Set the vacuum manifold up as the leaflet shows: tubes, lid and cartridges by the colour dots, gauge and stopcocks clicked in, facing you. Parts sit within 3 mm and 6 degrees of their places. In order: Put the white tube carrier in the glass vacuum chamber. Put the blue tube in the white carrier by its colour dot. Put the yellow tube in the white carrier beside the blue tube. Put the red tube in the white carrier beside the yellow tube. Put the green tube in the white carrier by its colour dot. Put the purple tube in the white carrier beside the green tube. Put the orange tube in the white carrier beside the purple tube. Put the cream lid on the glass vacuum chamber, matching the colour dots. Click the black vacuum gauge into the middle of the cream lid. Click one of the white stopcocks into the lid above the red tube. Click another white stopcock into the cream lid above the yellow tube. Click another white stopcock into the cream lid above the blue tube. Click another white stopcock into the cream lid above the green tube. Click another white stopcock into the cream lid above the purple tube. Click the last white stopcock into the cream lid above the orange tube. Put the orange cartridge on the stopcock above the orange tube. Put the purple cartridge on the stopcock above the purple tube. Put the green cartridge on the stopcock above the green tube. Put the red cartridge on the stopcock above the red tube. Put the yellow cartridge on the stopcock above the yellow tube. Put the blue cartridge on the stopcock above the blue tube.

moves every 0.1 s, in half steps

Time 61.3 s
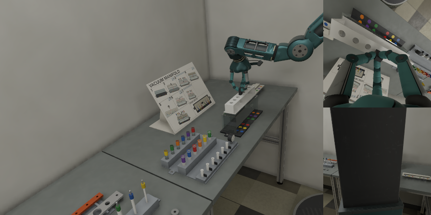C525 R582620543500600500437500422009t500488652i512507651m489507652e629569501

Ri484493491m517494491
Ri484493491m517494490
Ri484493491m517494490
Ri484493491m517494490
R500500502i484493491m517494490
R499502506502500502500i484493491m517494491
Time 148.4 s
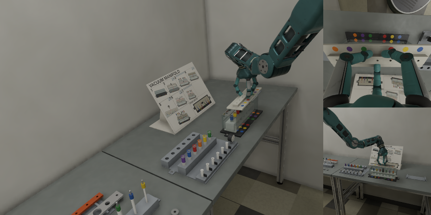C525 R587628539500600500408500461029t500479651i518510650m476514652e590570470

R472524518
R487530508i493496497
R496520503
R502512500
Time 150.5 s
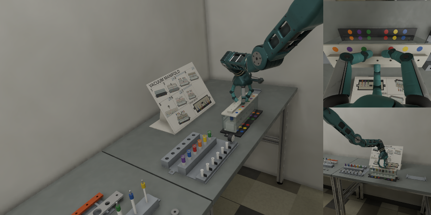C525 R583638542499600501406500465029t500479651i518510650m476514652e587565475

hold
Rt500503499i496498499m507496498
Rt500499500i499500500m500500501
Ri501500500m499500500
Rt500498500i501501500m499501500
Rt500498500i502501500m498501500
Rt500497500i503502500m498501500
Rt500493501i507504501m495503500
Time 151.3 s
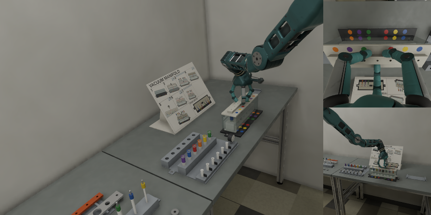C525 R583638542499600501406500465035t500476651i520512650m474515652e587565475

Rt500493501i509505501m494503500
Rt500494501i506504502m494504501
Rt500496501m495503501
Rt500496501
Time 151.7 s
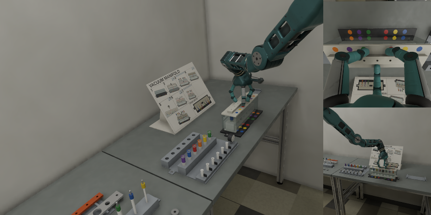C525 R583638542500600501406500465049t500469652i527516652m469518652e587565475

Rt500498501
Ri502501501
Rm500500501
Rt500501500i499499500m502499500
Rt500505498i494497498m507496498
R502498500t500507498i492495497m509495497
R500488500t500504498i495497498m506496498
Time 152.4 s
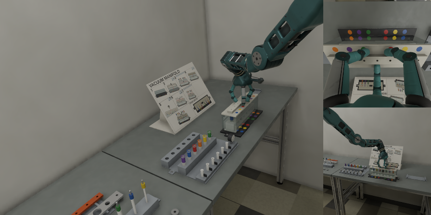C525 R583638542500600501406500465044t500470652i525514651m471517652e587565475

R497470496500498500500t500506499i493496498m507496498
R495456491500496500500t500508498i491495497m510494497
R494460485500494500500t500508498i491495497
R494480489t500497502i505503503m496502503
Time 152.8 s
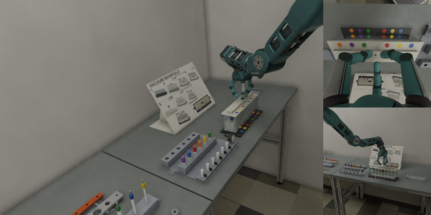C525 R582630540500600501407500463021t500480649i514508648m482510648e588568471

Rt500495503i506504504m495503504
R500500500t500494503i508505504
hold
hold
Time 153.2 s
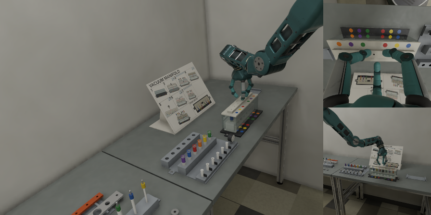C525 R582630540500600501407500462034t500474652i521512652m477513652e588568471

R497500490500498500500
R491498479500494500500
R480500461500488500500
R472500446500484500500
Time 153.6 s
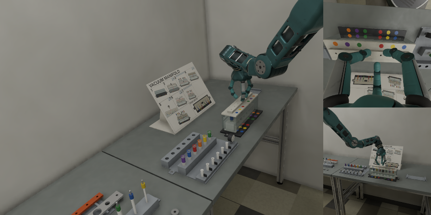C525 R581629537500600501409500459035t500474652i522513652m477513652e588572466

R465500426500478500500
R459500415500474500500
R456502408498472500500
R456504408498472500500
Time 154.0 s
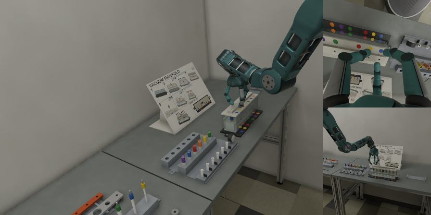C525 R571630518500600501418500442035t500474652i522513652m477513652e589580451

R456510410498474500500
R456518411500474500500
R459532417500476500500
R463548427498478500500
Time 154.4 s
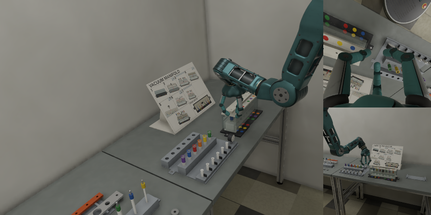C525 R562633500500600501431501428035t500474652i522513652m477513652e591585436

R474568447498484500500
R485580468498490500500
R494574487
R497560496
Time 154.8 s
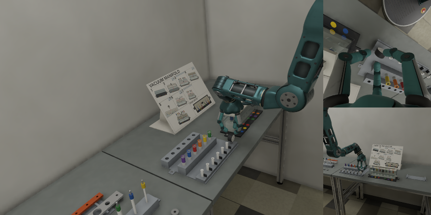C525 R558647492501600500437500422035t500474652i522513652m477513652e593587432

R500540500
R500524500
R500512500
R500506500
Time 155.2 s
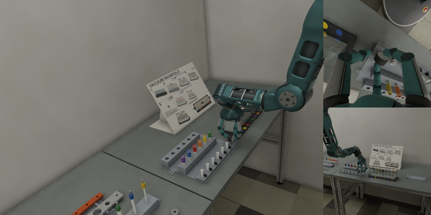C525 R558655492500600500437500422035t500474652i522513652m477513652e592586432

hold
R500502500
hold
hold
Rt500503500i498499500m502499500
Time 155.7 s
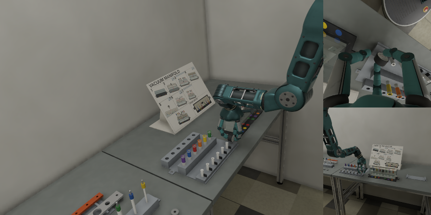C525 R557655492500600500437500422035t500474652i522513652m477513652e592586432

Rt500508500i493496500m507496500
Rt500512500i490494500m510494500
Rt500508500i493496500m508496500
Rt500506497i492495496m508495496
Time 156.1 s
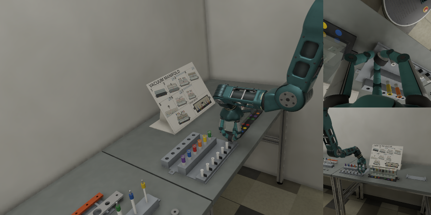C525 R557655492500600500437500422018t500485652i515509653m484509653e592586432

Rt500511493i483490489m517490489
Rt500518489i474485481m526485481
Rt500518489i473484479m528484479
R500498500t500516490i473485480
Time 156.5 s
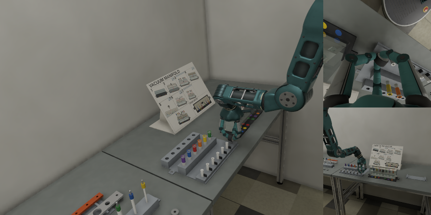C525 R557655492500600500437500422012t500489649i514508651m485508651e592586432

R500488500
R500476500t500515491
R500454502
R503434504
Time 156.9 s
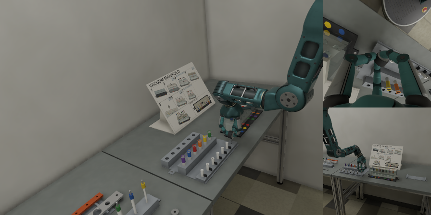C525 R558650492500600500437500422012t500489649i514508651m486508651e593587432

R506416513
R512406525
R518408542
R525420559
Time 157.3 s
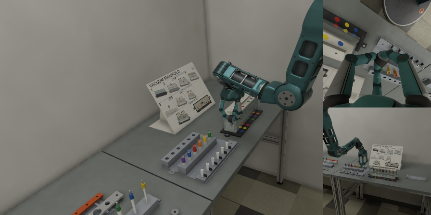C525 R560631497500600500437500422012t500489649i514508651m486508651e592586434

R534436576
R539450585
R542462591
R542472593
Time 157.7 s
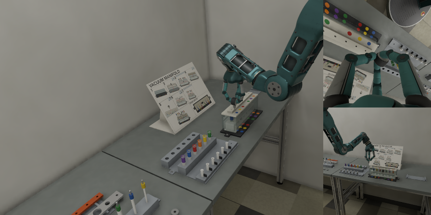C525 R568620514500600499437499422012t500489649i514508651m486508651e589582447

R543480595
R543486597i473486480m528485480
R545494594i472486480m528485480
R542502591i472486480m528485480
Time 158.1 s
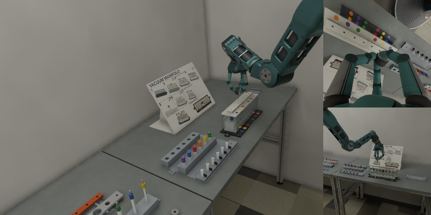C525 R578617534500600499437499422012t500489649i514508651m486508651e590575461

R533518572i472486480m528486480
R524532549t500514492i472486480m528486480
R510534525i472486480m528486480
R501524508i472486480m528486480
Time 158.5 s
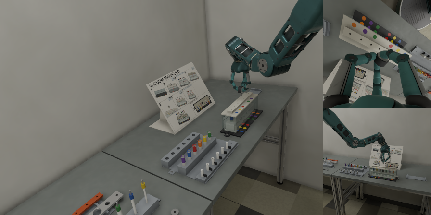C525 R584622545500600499437499422012t500489649i514508651m486508651e591570469

R498514498i472486480m528486480
R499508496i472486480m528486480
Ri472486480m528486480
Ri472486480m529486480
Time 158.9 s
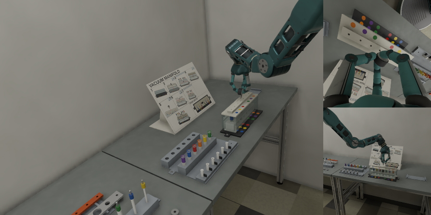C525 R584624546500600500437500422012t500489649i514508651m486508651e591571469

Ri472487480m529486480
R498500500i472487480m529486480
Ri472487480m529486480
Ri472487480m529486480
Ri472487480m529486480
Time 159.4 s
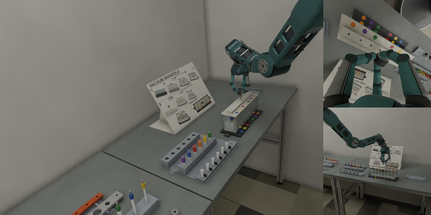C525 R583624546500600500437500422012t500489649i514508651m486508651e591571469

Ri472487480m529486480
Ri472487480m529486480
R500504500i472487480m529486480
R500510500500498500500i472487480m529487480
R500512502i471487480m529487479
R500510500i471487480m529487479
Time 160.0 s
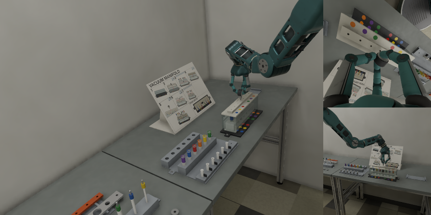C525 R583626546500600500438500422012t500489649i514508651m486508651e591571469

R500510500i471487480m529487479
R500512500i471487480m529487480
R500512500i471487480m529487480
R500510500i471487480m529487480
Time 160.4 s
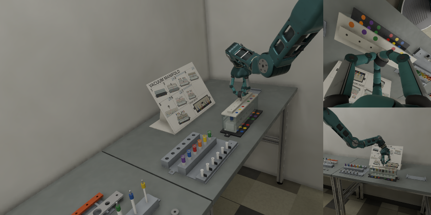C525 R583628546500600500438500422012t500489649i514508651m486508651e591571469

R500510500i471487480m529487480
R500510500i471488480m529487480
R500512500i471488480m529487480
R500516500i471488480m529487480
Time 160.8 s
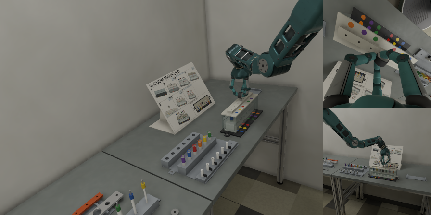C525 R583630546500600500438500422012t500489649i514508651m486508651e591570469

R500520498i471488480m529487480
R500524498i471488480m529487480
R500526498t500513493i472488481m529487480
R498528498t500516491i474485482m526485482
